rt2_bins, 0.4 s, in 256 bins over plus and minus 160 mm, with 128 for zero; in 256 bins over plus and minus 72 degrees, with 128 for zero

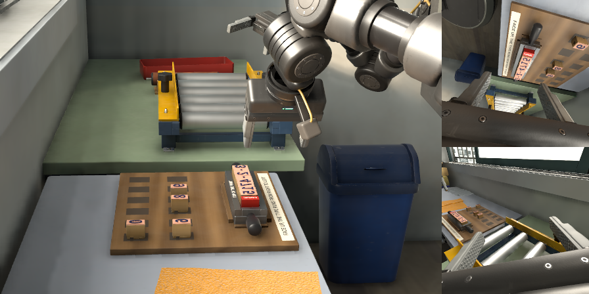R 515 -301 219, 67 73 -13, 73 -62 30, 110. L 468 284 167, 8 -57 -82, 99 14 0, 80. Base. Camera 515 1311 512, 4 -94 -33, -100 -5 2

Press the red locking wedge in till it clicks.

1 128 128 128 128 128 128 0 128 128 128 128 128 128 69 128 128 128
